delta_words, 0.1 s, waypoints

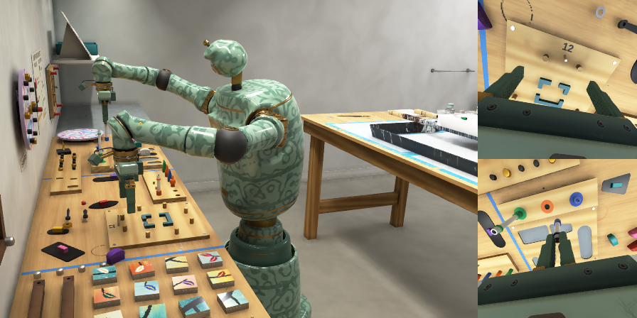R -546 377 1816, 0 100 -1, -32 1 95, 9. L -298 469 1148, 0 100 -1, -40 0 92, 110. Base. Camera 557, 1 28 96, 100 -3 0

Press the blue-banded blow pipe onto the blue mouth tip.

R left 36 down 12 away 49 tipaway 1 close 9 L right 0 tipaway 0 B500500500
